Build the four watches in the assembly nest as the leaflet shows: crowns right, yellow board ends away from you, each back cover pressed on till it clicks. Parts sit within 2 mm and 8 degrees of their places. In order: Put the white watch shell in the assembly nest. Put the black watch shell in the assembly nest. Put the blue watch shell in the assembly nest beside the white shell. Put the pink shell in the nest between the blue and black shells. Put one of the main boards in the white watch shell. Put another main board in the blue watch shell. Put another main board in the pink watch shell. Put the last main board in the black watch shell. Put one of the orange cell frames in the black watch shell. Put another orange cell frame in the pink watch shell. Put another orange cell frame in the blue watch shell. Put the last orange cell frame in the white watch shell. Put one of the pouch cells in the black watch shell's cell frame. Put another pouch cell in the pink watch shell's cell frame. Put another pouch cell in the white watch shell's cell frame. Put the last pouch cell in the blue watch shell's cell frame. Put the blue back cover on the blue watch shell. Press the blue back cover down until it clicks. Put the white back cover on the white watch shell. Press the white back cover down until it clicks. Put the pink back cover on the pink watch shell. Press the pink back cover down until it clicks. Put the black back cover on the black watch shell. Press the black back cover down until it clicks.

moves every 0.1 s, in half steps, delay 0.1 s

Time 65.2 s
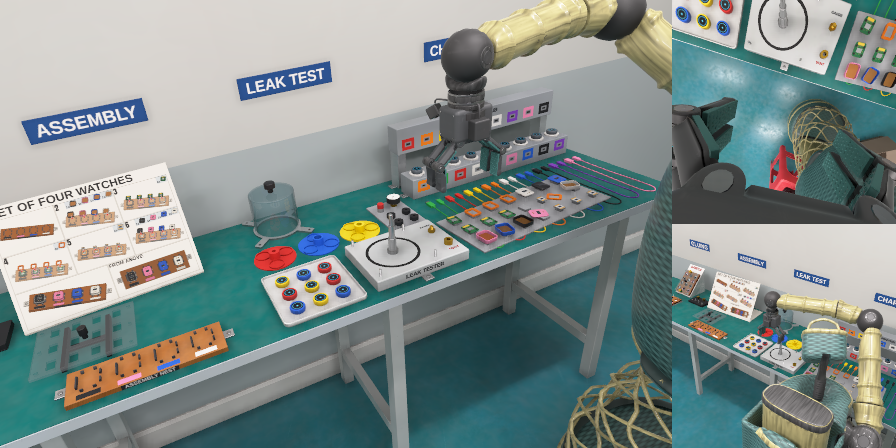C529 R552601464500600499592500540112e648543535

hold
Re494512508
Re484534521
R500500500e477548527
Re474552528
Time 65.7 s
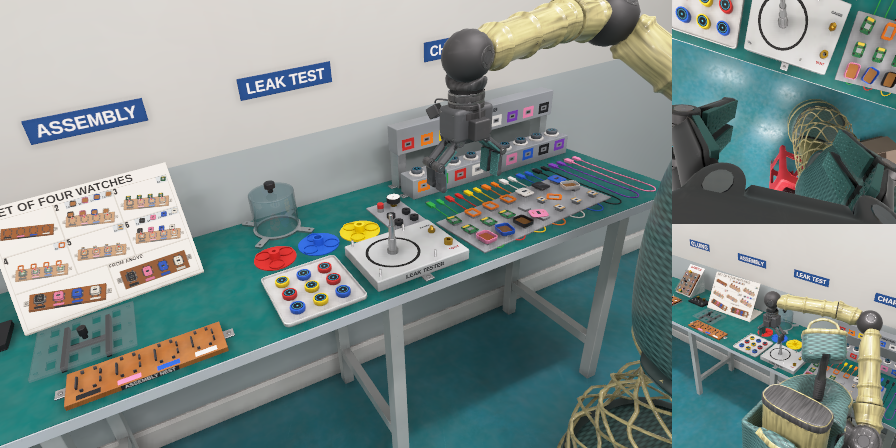C529 R552601464500600499592500540112e645550539

Re473552525
Re473554521
Re472556518
Re473554516
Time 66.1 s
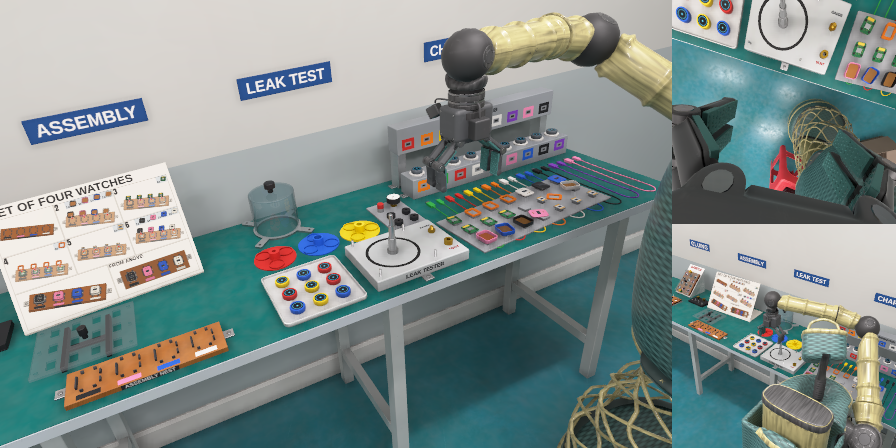C529 R552601464500600499592500540112e639561544

hold
Re493514501
hold
hold
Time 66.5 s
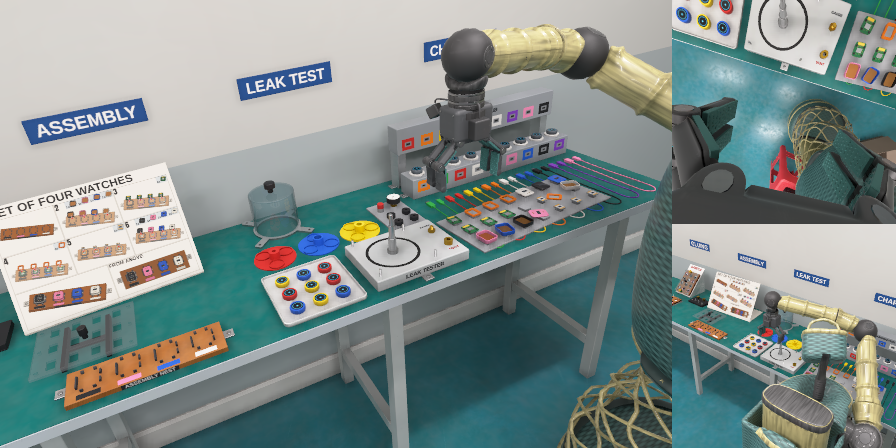C529 R552601464500600499592500540112e637566545

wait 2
B500500499
B500500495
B500500489
B500500483
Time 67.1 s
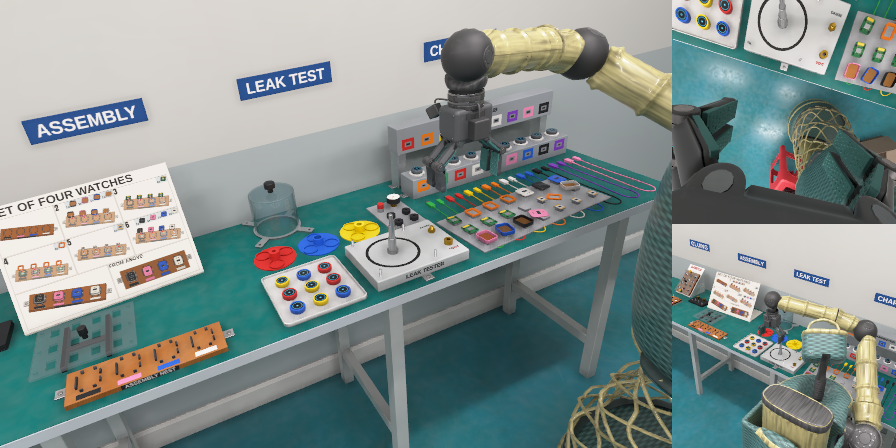C529 R552601466500600500592500539112e639566546

B499500477
B499500470
B499500464
B499500459
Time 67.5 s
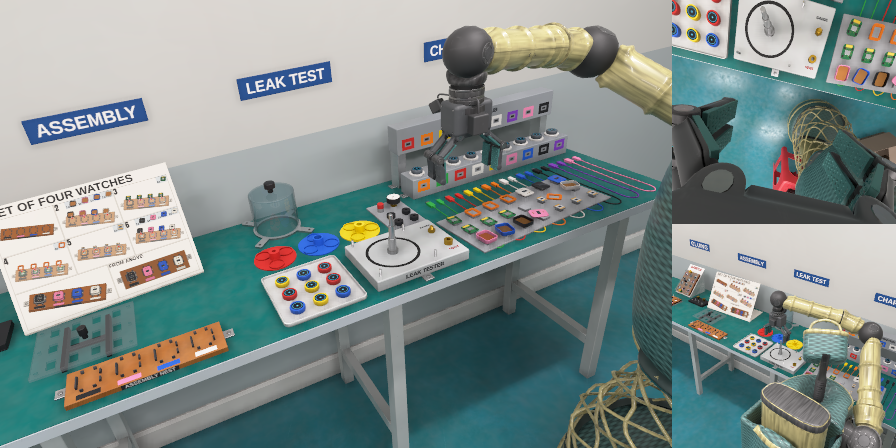C529 R555601475500600500595500532112e649566549

R502500501 B499500453
R502500501 B499500448
B499500443
B499500438
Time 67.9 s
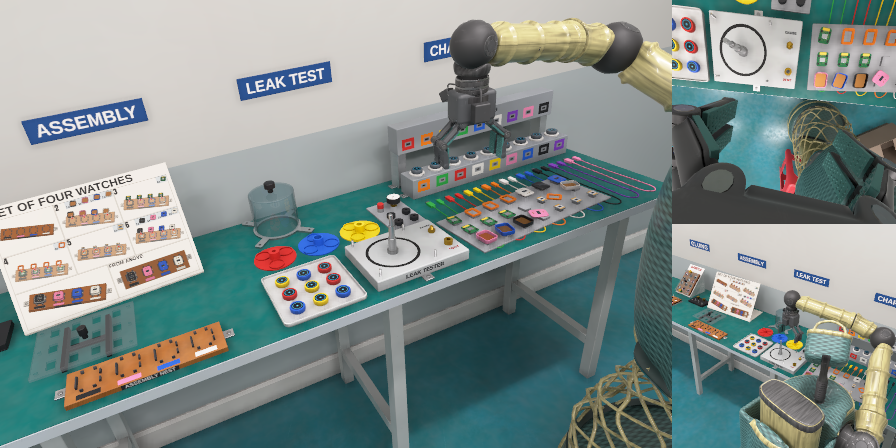C529 R564601496500600499599500515112e667566552

R500498500 B499500434
B498500430
B498500427
B498500423
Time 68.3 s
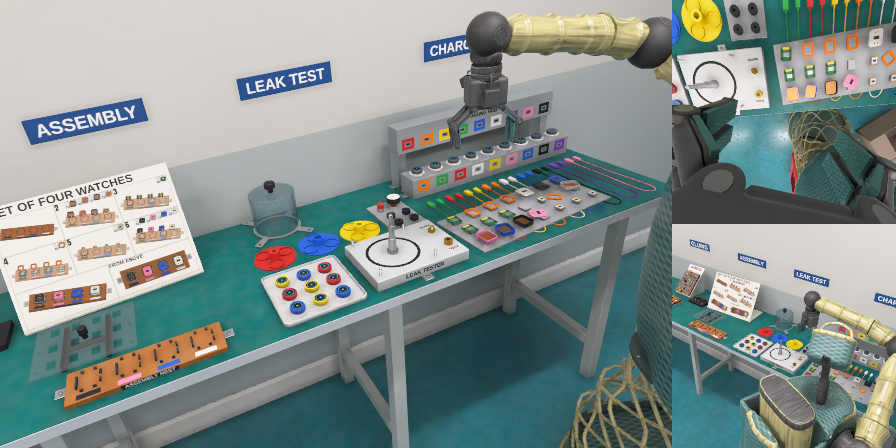C529 R578601516500600499600500497112e693566552

R502500501 B499500421
B499500418
B498500417
B498500416
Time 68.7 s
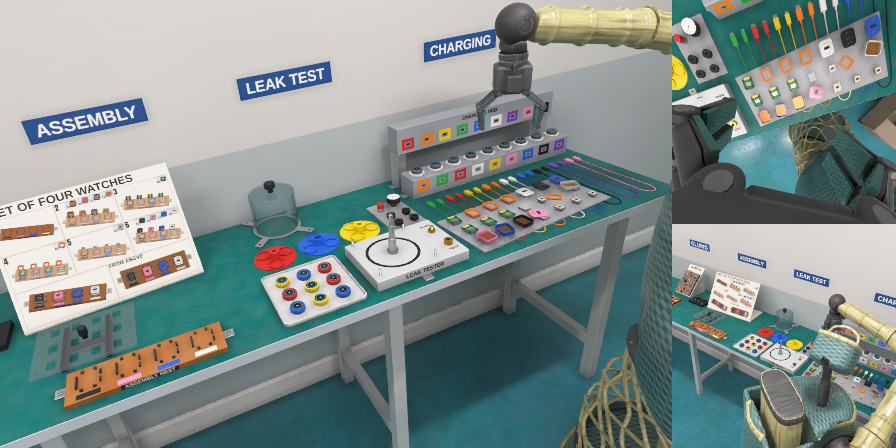C529 R601601539500600499596500473112e722566546

B498500415
B498500415
B498500415
B498500416
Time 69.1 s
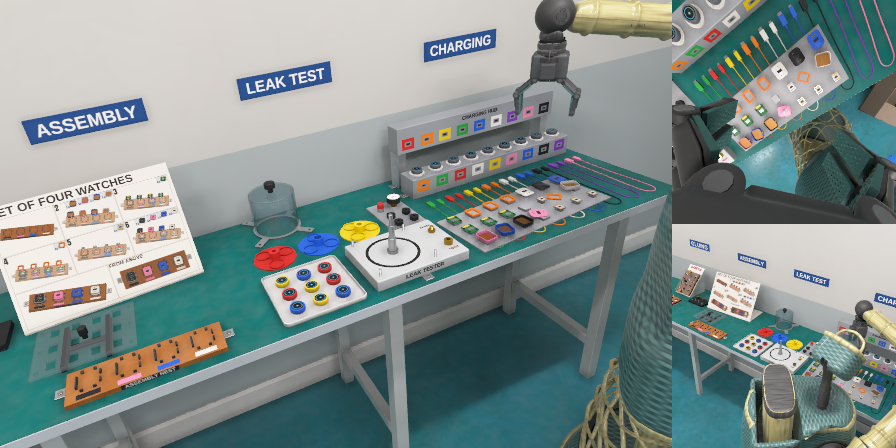C529 R631601555500600499586500450112e750566531

B498500417
B498500419
B498500420
B499500424
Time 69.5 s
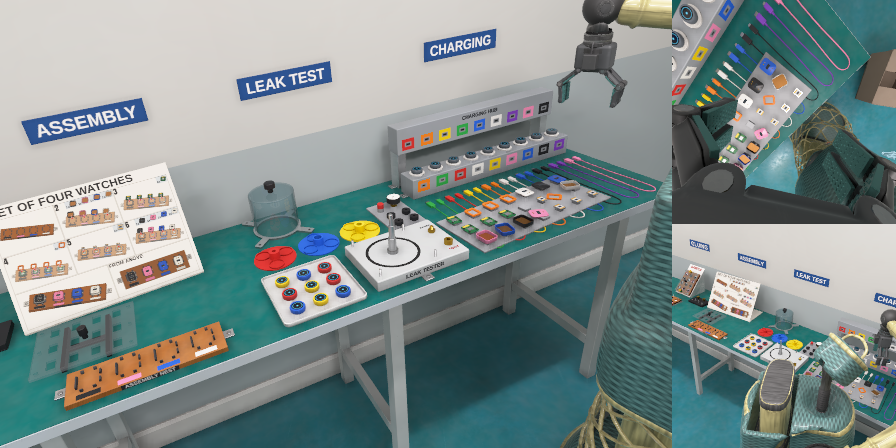C529 R667601564500600499569500428112e772566511

B499500427
B498500430
B498500433
B499500438
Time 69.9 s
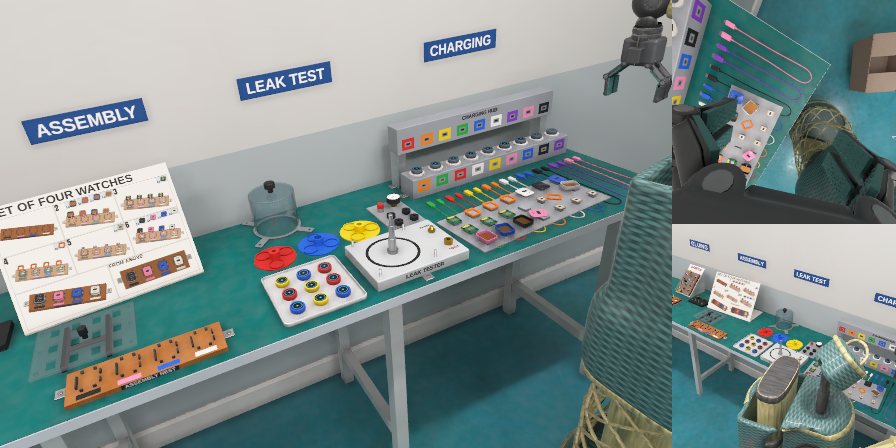C529 R695601563499600500552500415112e787566490

B499500443
R497500501 B499500448
B499500452
B499500458
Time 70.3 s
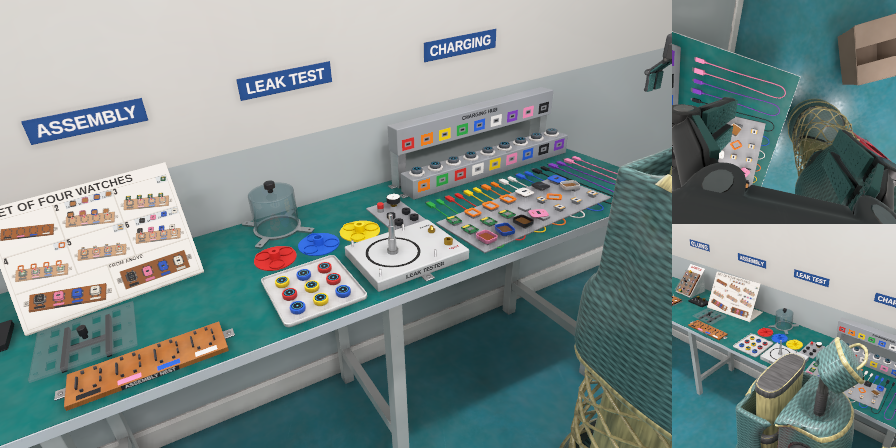C529 R714601560499600500539500408112e794566472

B499500463
B499500470
B499500476
B499500482
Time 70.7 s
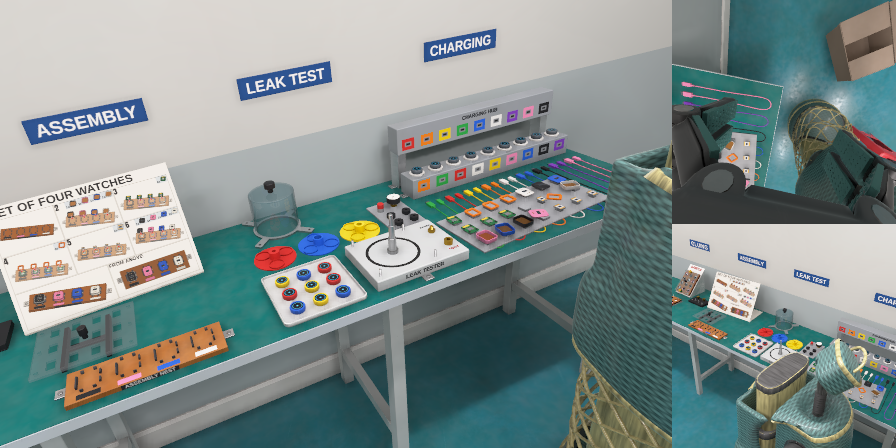C529 R728601555499600500528500404112e798566461

R497500501 B500500488
hold
B496500499
B488500500
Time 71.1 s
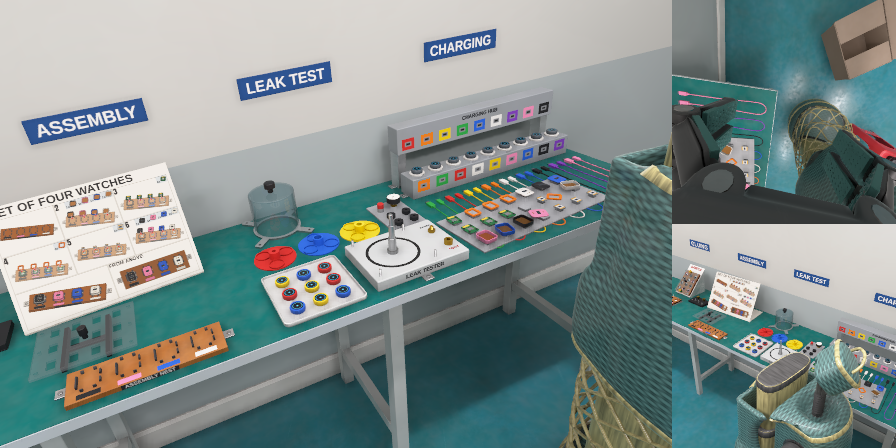C529 R730601554499600500526500404112e797566458

B479500500
B470500500
B462500500
B454500500
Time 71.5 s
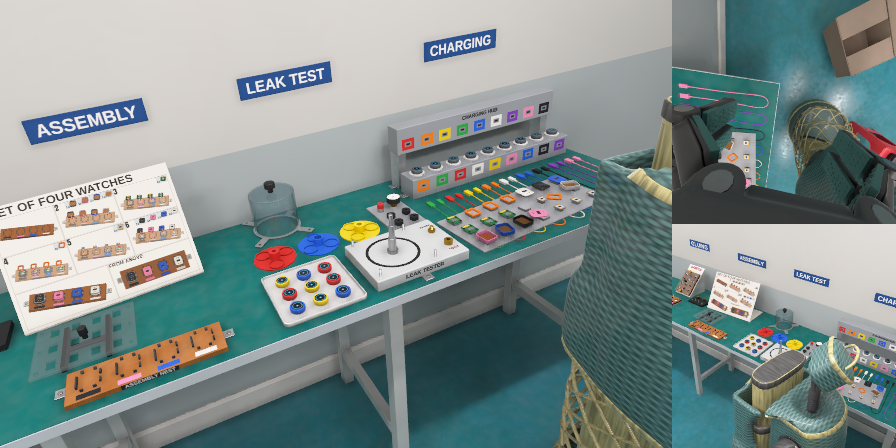C529 R720601552499600500526500404112e786566455

B446500500
B440500499
B436500499
B433500500
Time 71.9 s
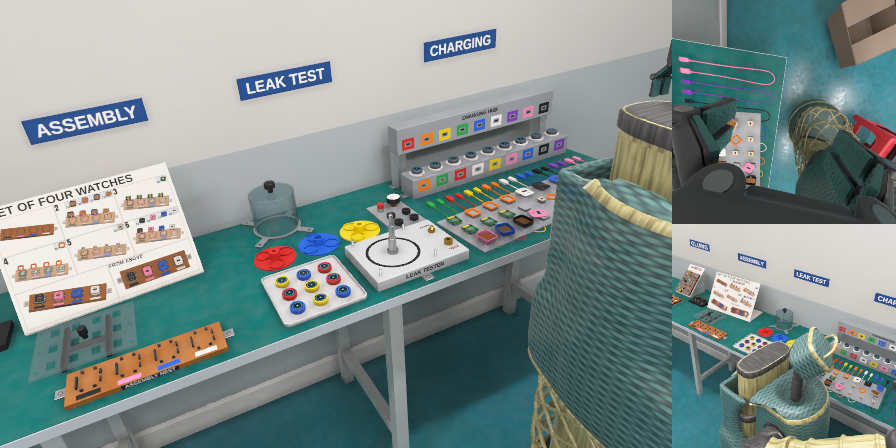C529 R697601545499600500526500404112e761566448

B431500500
B431500500
B432500500
B434500500
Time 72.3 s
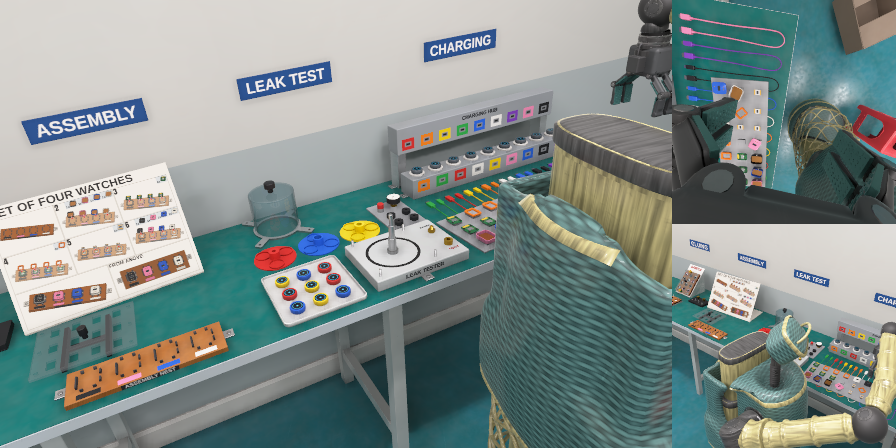C529 R668601537500600500526500404112e733566440

B438500500
B443500500
B449500500
B457500500
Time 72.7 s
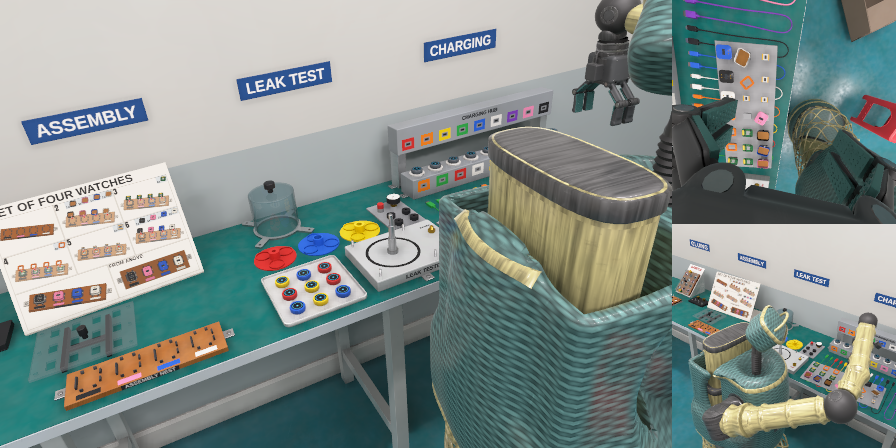C529 R643601530500600500526500404112e708566433

B465500501
B474500500
B483500500
B492500500
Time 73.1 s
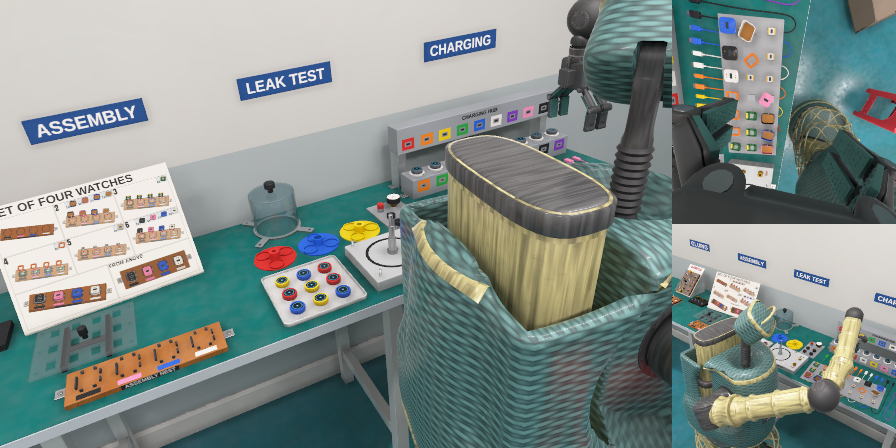C529 R629601526500600500526500404112e697566430

B498500504
B499500510
B497500517
B494500524
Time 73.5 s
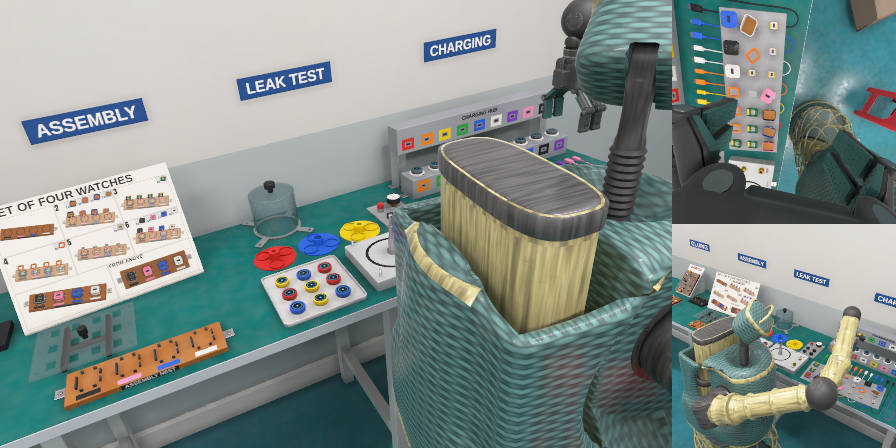C529 R626601527499600500528500404112e695566433

R497500501 B493500531
R497500501 B492500538
B490499544
B488499550
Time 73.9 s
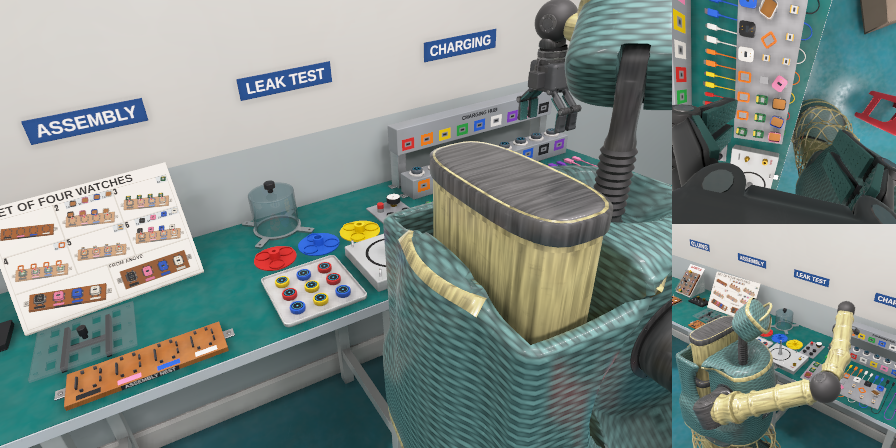C529 R610601530499600500538500407112e687566444

B487499555
R498500499 B486499561
B485499565
B483499569
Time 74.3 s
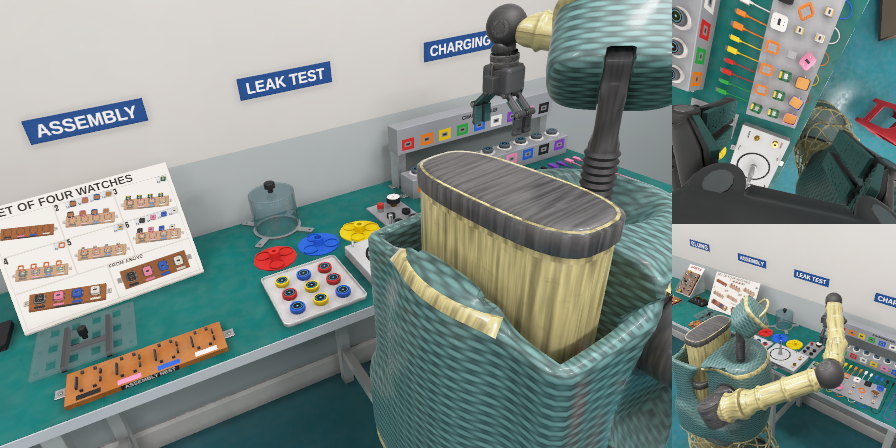C529 R581601531500600500553500415112e671566461

B482499574
B482498577
B482498579
B481498581
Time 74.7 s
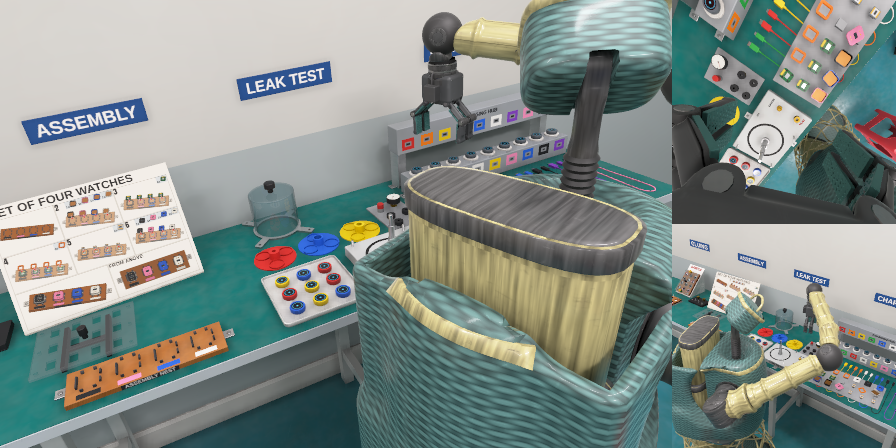C529 R544601525500600499571500430112e647566478

B480498582
B480498583
R498500499 B480498583
B481498582
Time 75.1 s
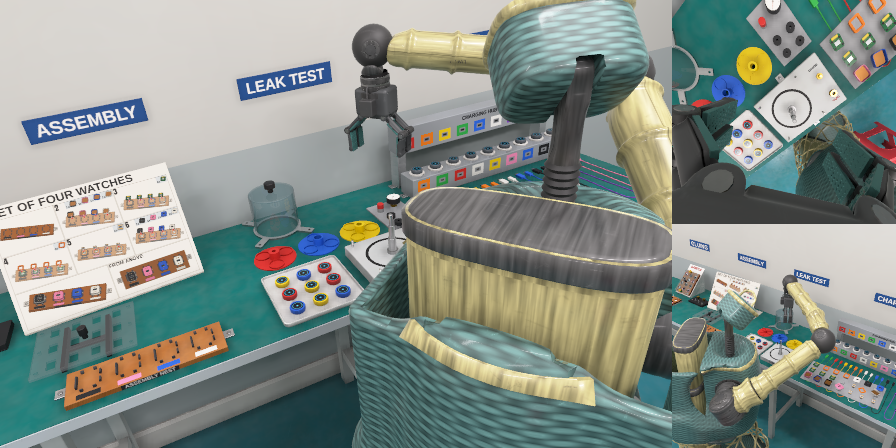C529 R506601509500600499586500450112e618566489

B481498582
B481498581
B482498577
B482498575
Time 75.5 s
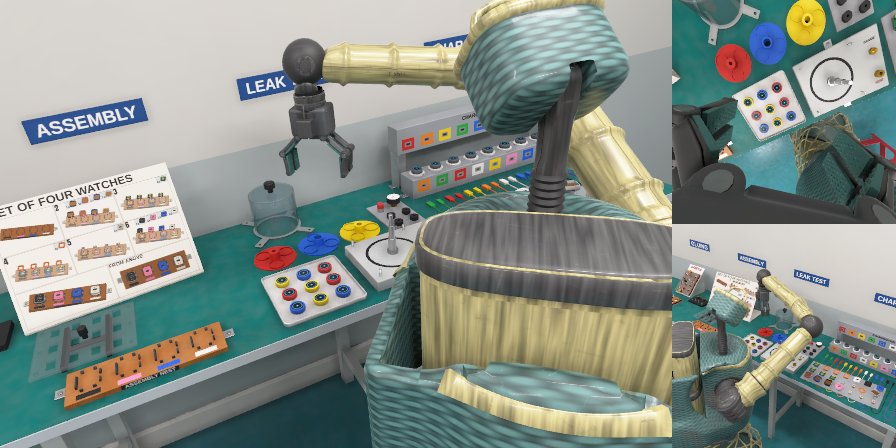C529 R473601484500600499596500473112e587566493

B483498571
B484498567
B486498562
R502500501 B487498557
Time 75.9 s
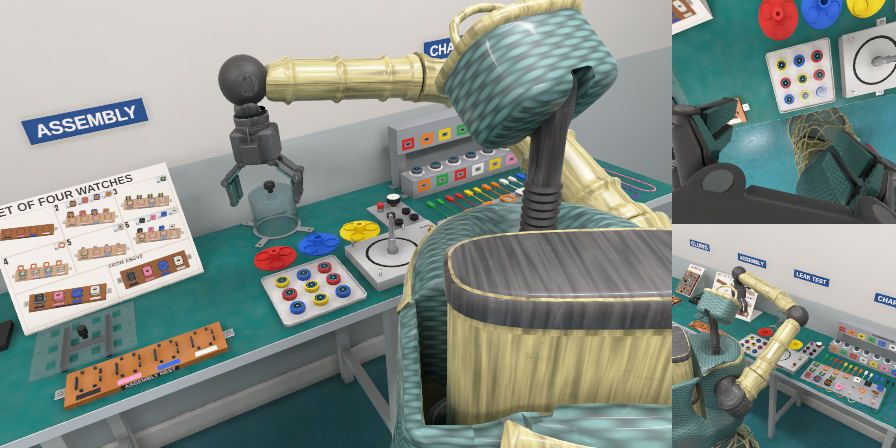C529 R451601457500600500600500494112e561566489

B488499552
R502498501 B489499546
B491499541
B493499535
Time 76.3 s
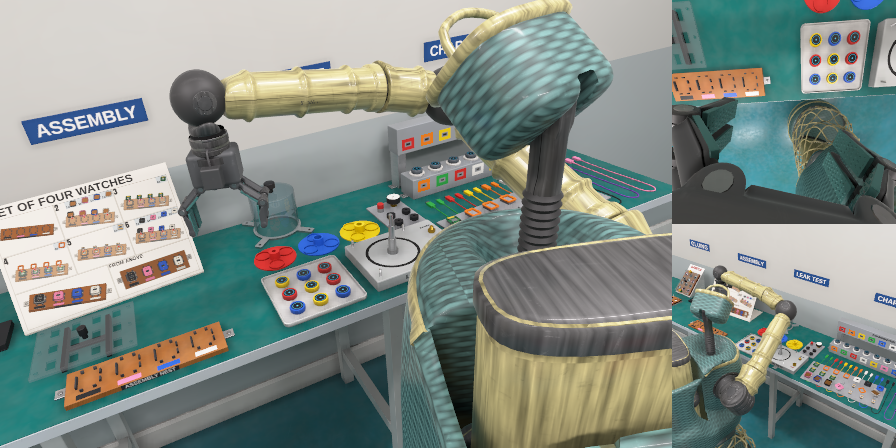C529 R439601433500600500599500510112e545566484

B494499529
R502500501 B495499522
R502500501 B497499514
hold
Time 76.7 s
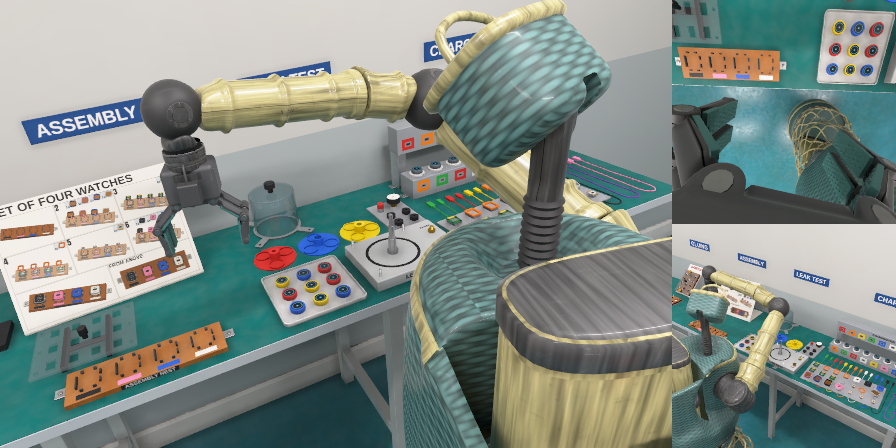C529 R435601423500600500599500517112e537566481

hold
hold
R500500500
hold
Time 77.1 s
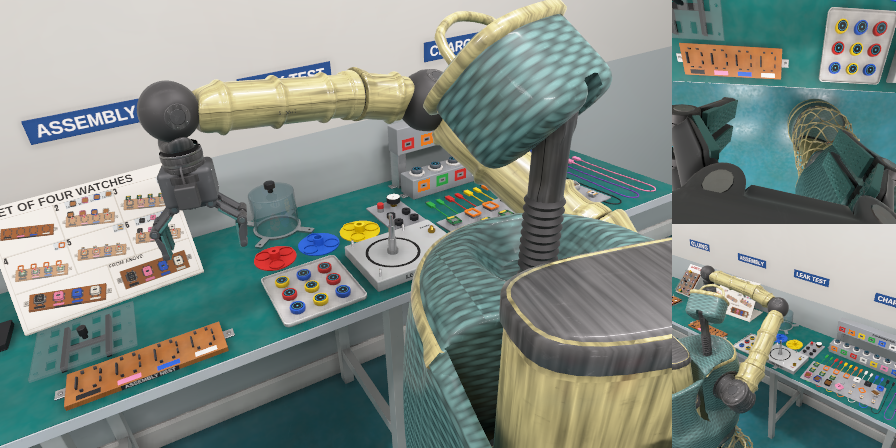C529 R435601423500600500599500517112e537566482

hold
hold
R516500509500500500460e523480503 B500500500
R534498522500498500460e550456507
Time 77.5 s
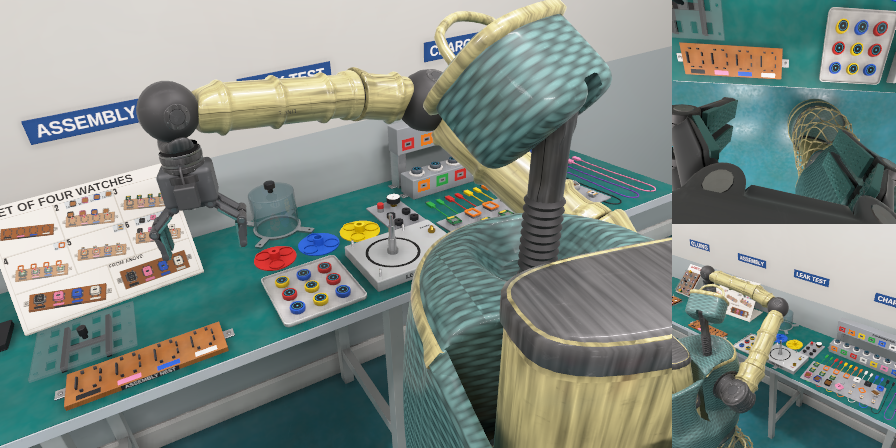C529 R436601424500600500598500517112e539564482

R560494538500498500460e580440512
R579496548500496500460e594458529
R595498562500496500473e603490548
R607502570500496500500
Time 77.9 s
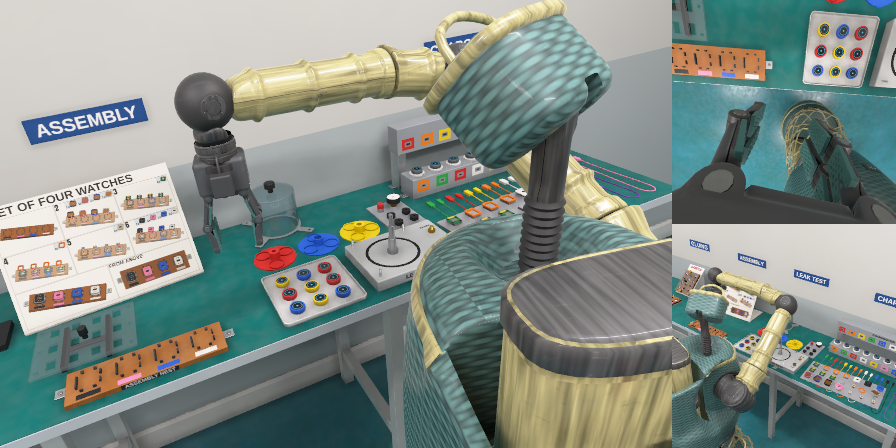C529 R452601434500600500598500520047e558556488

R614504573498496499500
R618504575498496499500
R619510577501496498500
R619512577501494498500
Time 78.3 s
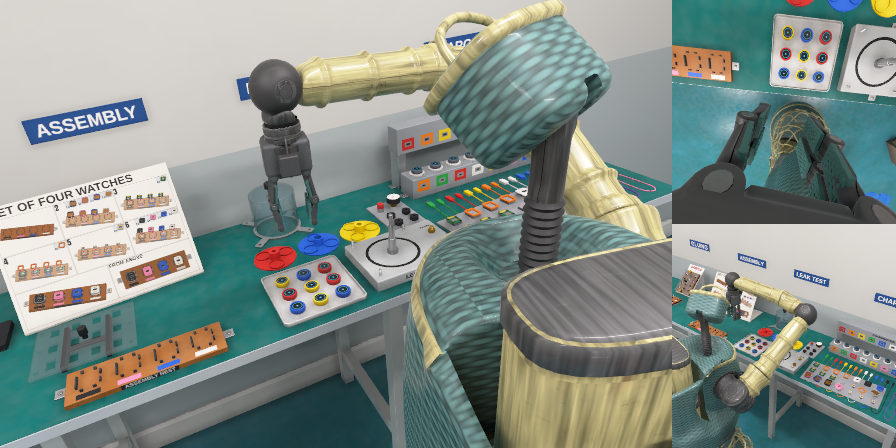C529 R481603452499600500597501523047e585561500

R620514575501494498500
R619516577501496498500
R617518576499496497500
R617520576499494497500
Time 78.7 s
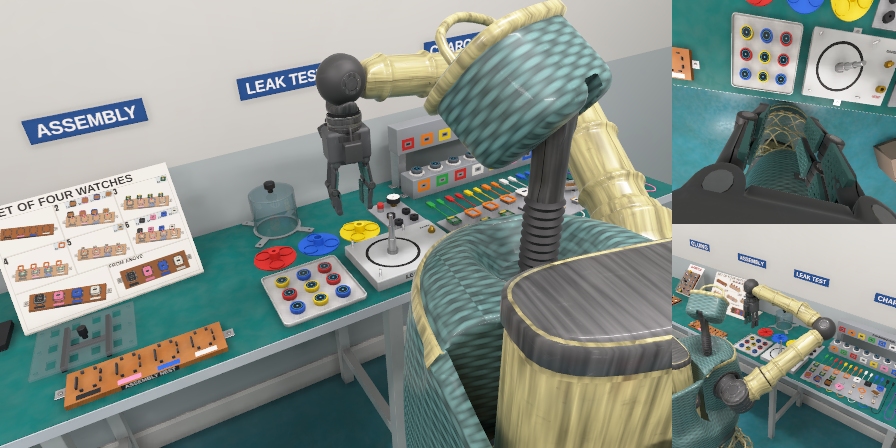C529 R503606466499600499596501527047e614570506

R619524577501494498500e629558510
R620526575e636536489
R617528576501496498500e640518471
R616526574501494498500e635522464
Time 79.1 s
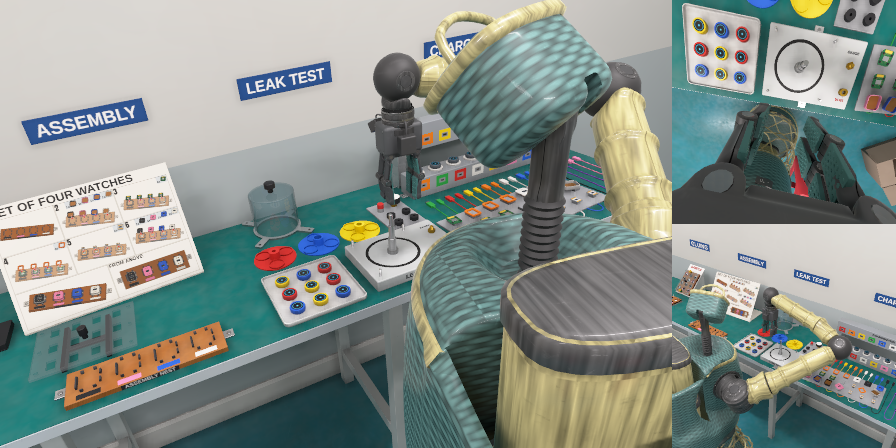C529 R532613484499600499595501531047e644579504

R615530576e630516453
R617532576501496498500e622526452
R618532575501494498500
R615536576501494498500
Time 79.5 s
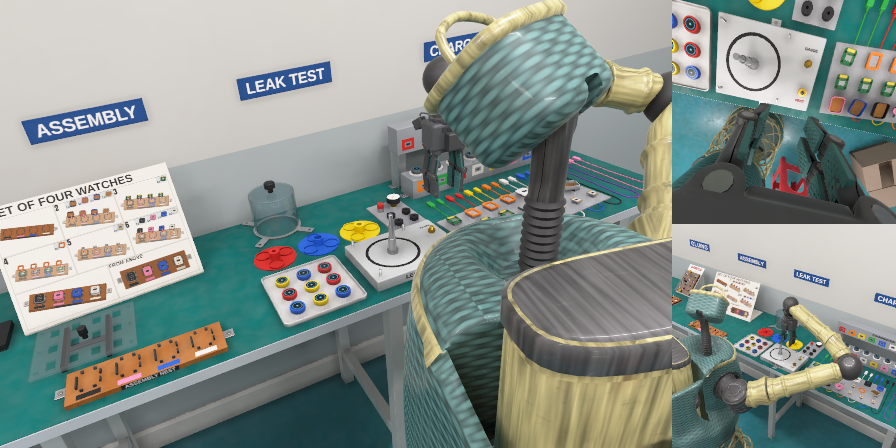C529 R557620500499600499594501535047e672586494

R613540575501496498500
R614540573503496499500
R614540573503496499500e579556450
R613542575501496498500e570556452
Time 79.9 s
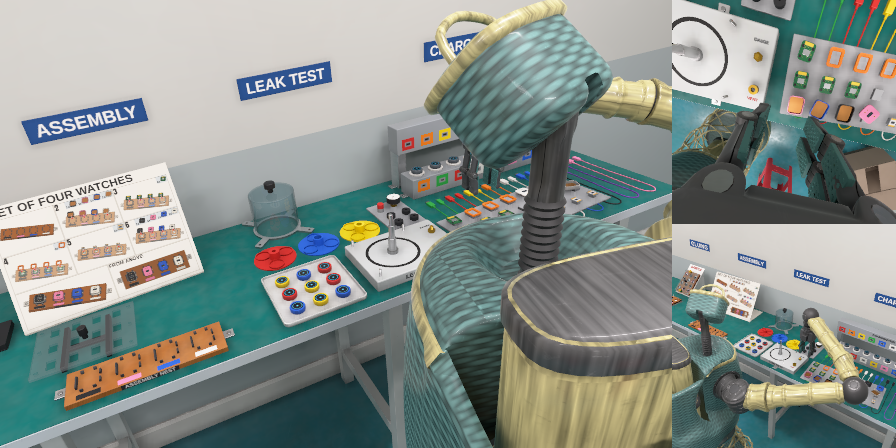C529 R582629516499600499593501538047e692598483

R608544572501496498500
R601542567502496496500
R588536557502496496500
R573530548
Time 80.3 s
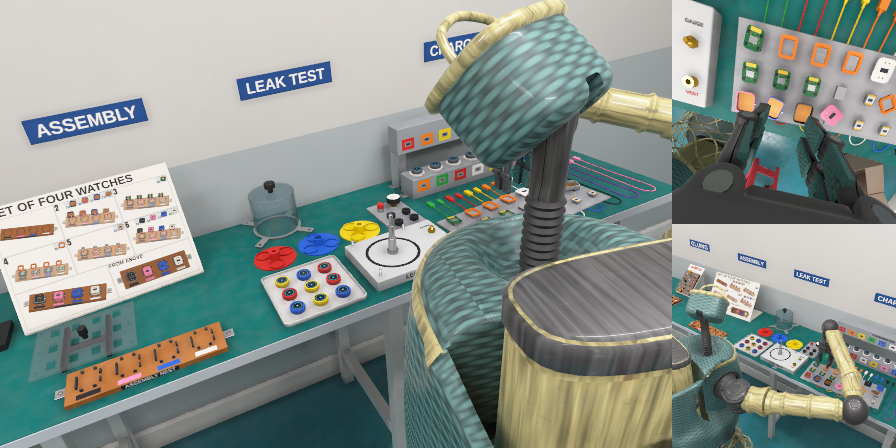C529 R603638529500600499591501540047e704606473

R549522533503498499500
R527512519
R509504509
hold
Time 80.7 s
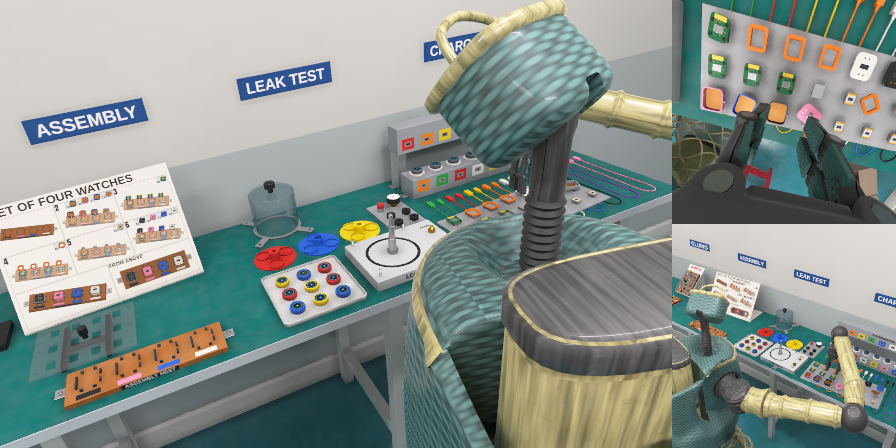C529 R609640532500600500591500541047e707609469

hold
hold
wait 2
R498496499
hold
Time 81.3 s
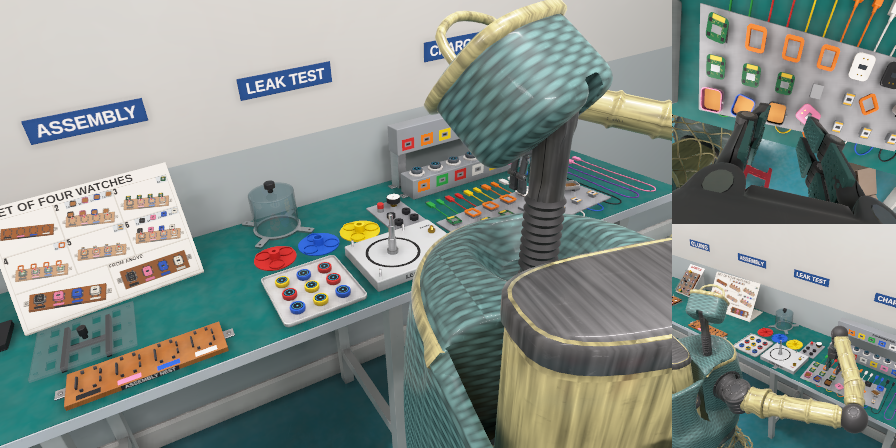C529 R609640532500600500591500541047e707608470

hold
R498500499
hold
R501500503500500500506
R512496512500502500500
R526494525500506500500e503508497
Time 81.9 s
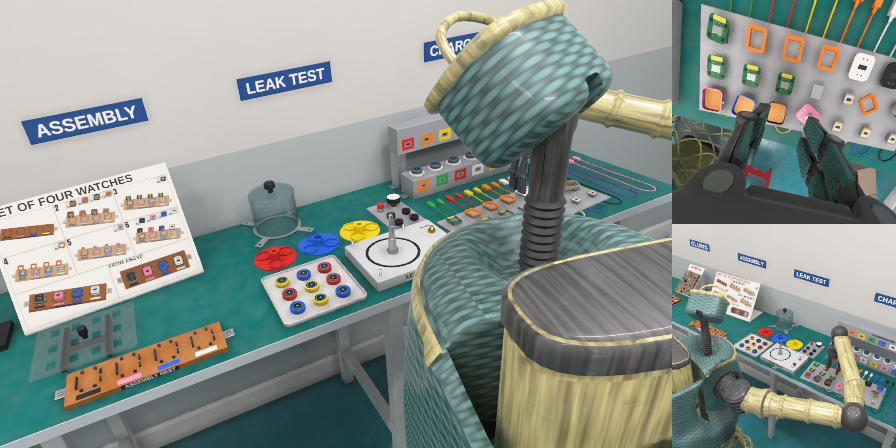C529 R610640533500600500591500541047e707608469

R547496543500510500500
R564500557500514500500
R572506565500516500500
R570512564500516500500
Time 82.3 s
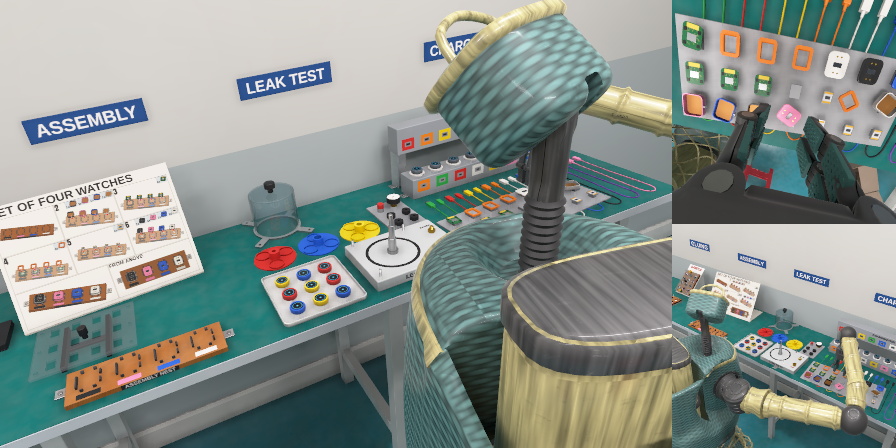C529 R620639543499600500594501533053e709610467

R568520563501514498500
R569524561501514498500e503514499
R569530561503516499500e503516499
R567534561503516499500e503514499
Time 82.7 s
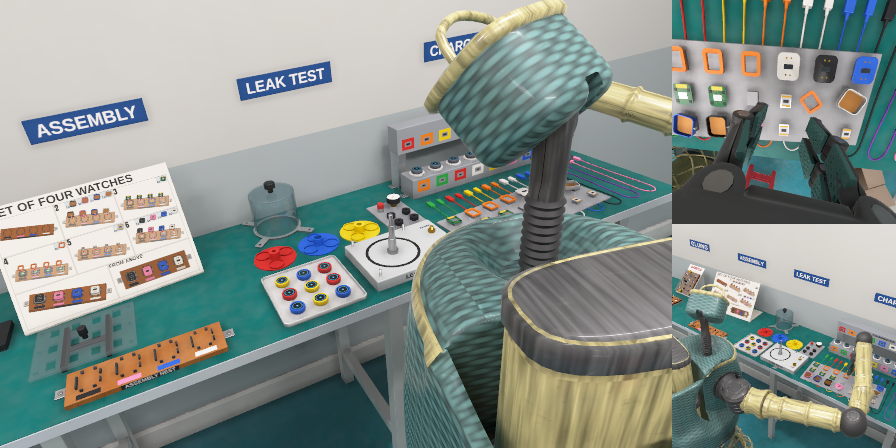C529 R636644557499600499597501522053e710613467

R565538560503514499500
R562542558503514499500
R557542554501512498500
R549540546501510498500
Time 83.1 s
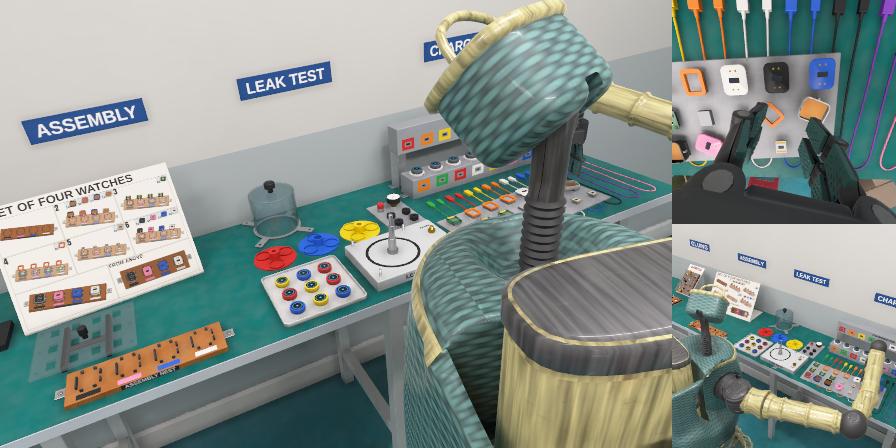C529 R650653569499600500599501512053e709615468

R534530533503508499500
R520516518
R507504508
hold
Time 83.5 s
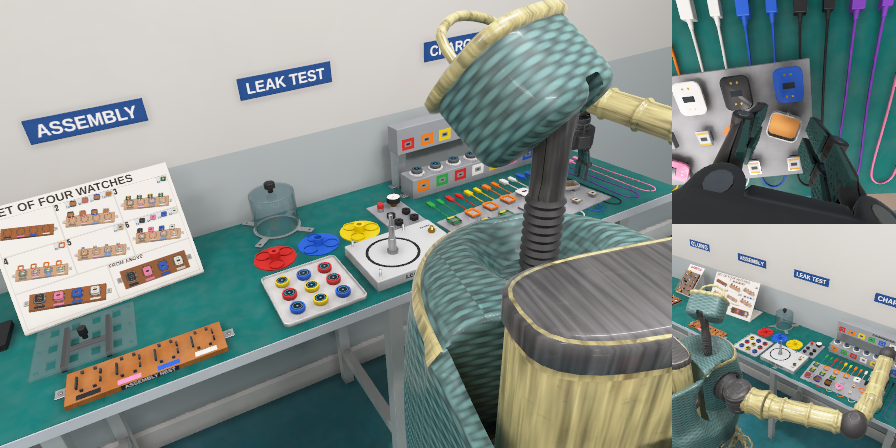C529 R657658576499600500600501507053e709616469

R498500499
hold
hold
hold
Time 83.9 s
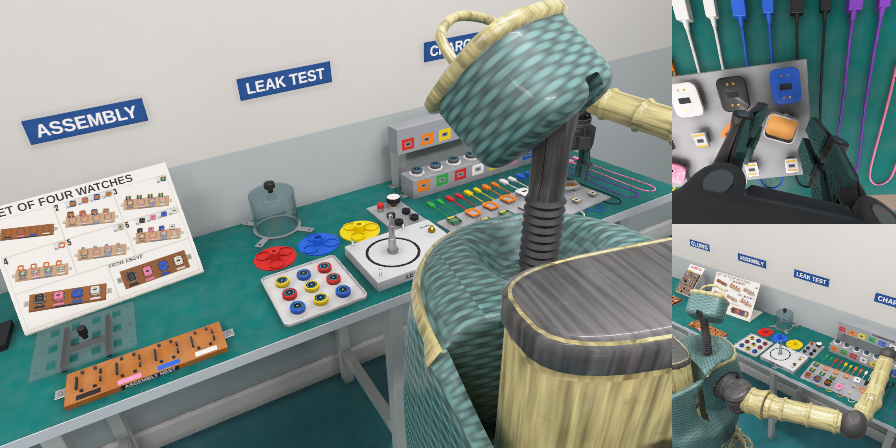C529 R657658576500600501600500507053e709616469

R498506499498502499500
R496512498
R496516498500502500500
R499512497
R501508498
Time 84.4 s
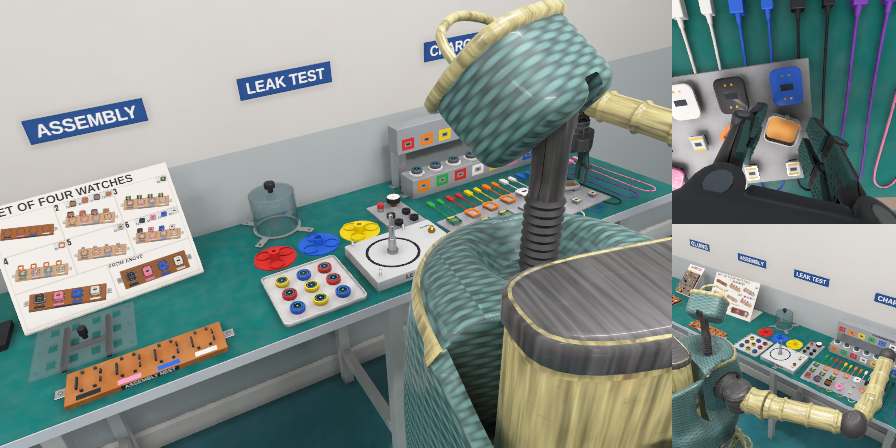C529 R657661575500600500600500506053e709617469

hold
hold
R498498499500500500490
hold
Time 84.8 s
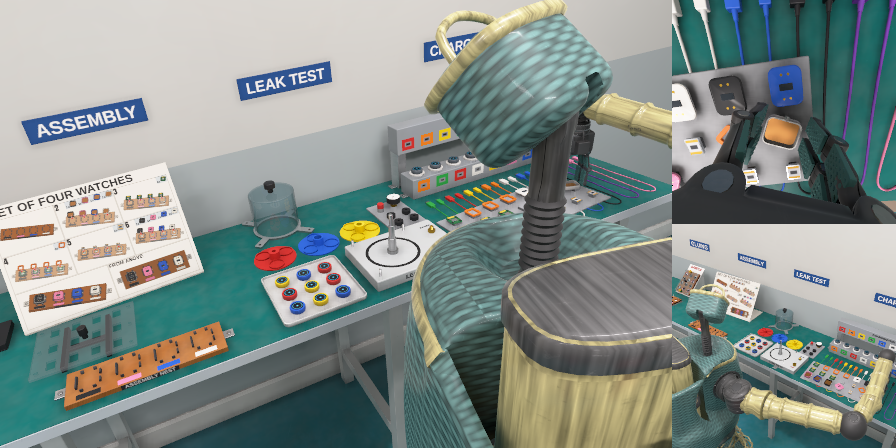C529 R657662575500600500600500506053e709617468

hold
hold
hold
R498500499501500498496
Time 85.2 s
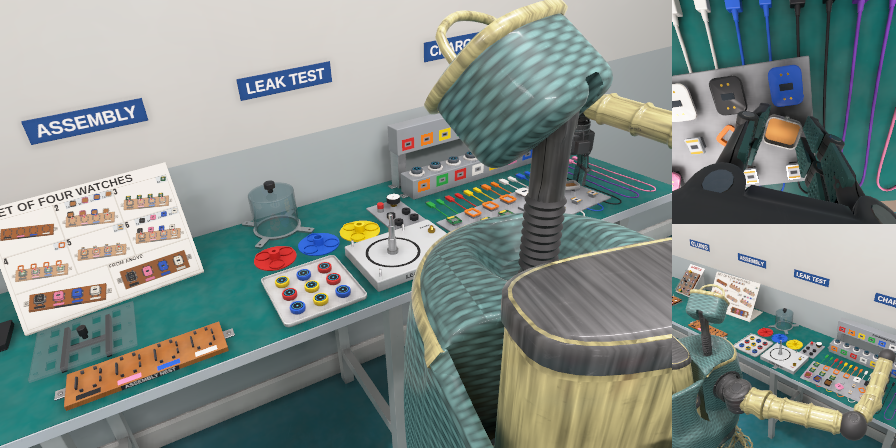C529 R657662575500600500600500506045e709617468

hold
hold
hold
R493488497500502500500
R483476494500506500500
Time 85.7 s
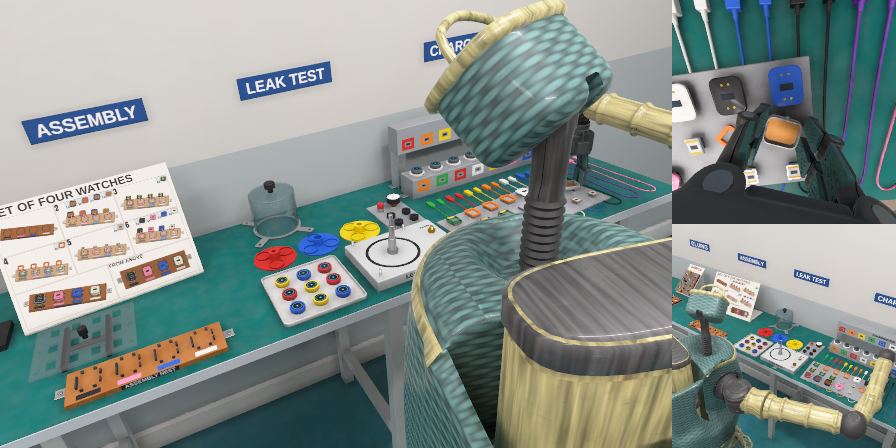C529 R656661575500600500600500505045e709616469

R464476488500512500500e495500506
R444484479500518500500
R423488472500526500500
R407484467499532502500
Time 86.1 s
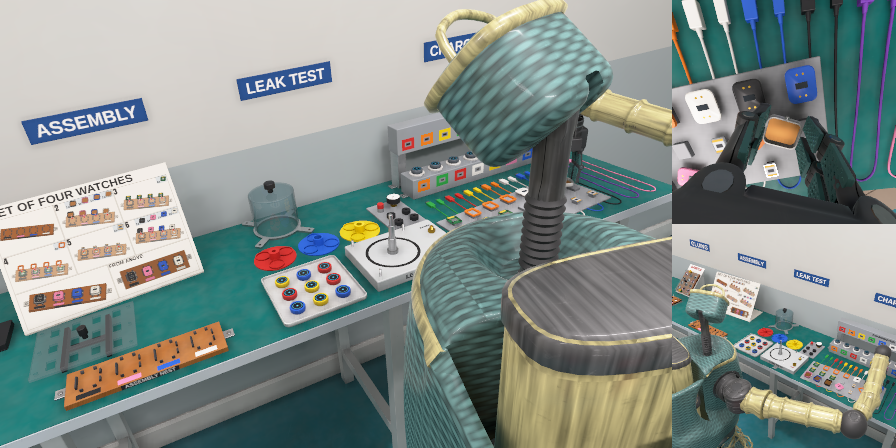C529 R647658572501600501600499495045e708616471

R395484464499534502500
R392486463499534502500
R390486462499536502500e470496533
R390486462499536502500
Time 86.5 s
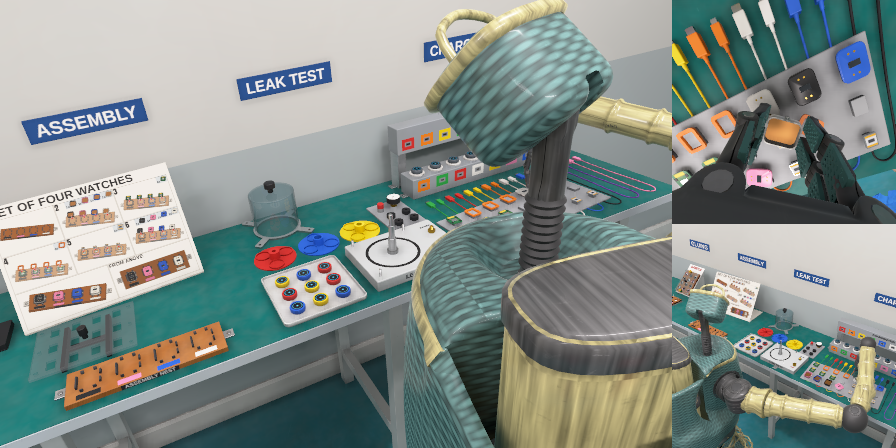C529 R625655565500600501595500469045e702613476

R390488462497536501500
R390488462499536502500
R390490462500536500500
R391492460499536502500e451488542
